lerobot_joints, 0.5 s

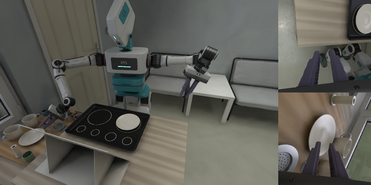R joints 95 52 -133 97 -144 78 -141, 535 -509 752, 39 -71 -59, 29 -51 81, 21. L joints 123 77 -100 86 -64 108 17, 401 427 1003, 0 -34 -94, 0 -94 34, 24. Torso joints 262. Base. Camera 1139 301 1438, -85 -16 -50, -17 98 -3
{"right_j1.pos": 95.3, "right_j2.pos": 52.1, "right_j3.pos": -132.5, "right_j4.pos": 97.1, "right_j5.pos": -144.1, "right_j6.pos": 78.4, "right_j7.pos": -140.8, "right_grip.pos": 16, "left_j1.pos": 122.8, "left_j2.pos": 77.3, "left_j3.pos": -100.1, "left_j4.pos": 86.1, "left_j5.pos": -63.6, "left_j6.pos": 108.1, "left_j7.pos": 16.5, "left_grip.pos": 19, "t1.pos": 262.0, "forward.pos": 0.0, "left.pos": 0.0, "turn_left.pos": 0.0}

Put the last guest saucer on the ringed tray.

{"right_j1.pos": 88.6, "right_j2.pos": 48.4, "right_j3.pos": -132.8, "right_j4.pos": 90.9, "right_j5.pos": -146.2, "right_j6.pos": 74.8, "right_j7.pos": -136.4, "right_grip.pos": 16, "left_j1.pos": 122.9, "left_j2.pos": 77.3, "left_j3.pos": -100.0, "left_j4.pos": 86.1, "left_j5.pos": -63.6, "left_j6.pos": 108.2, "left_j7.pos": 16.5, "left_grip.pos": 19, "t1.pos": 261.9, "forward.pos": -0.1, "left.pos": 0.0, "turn_left.pos": 0.0}
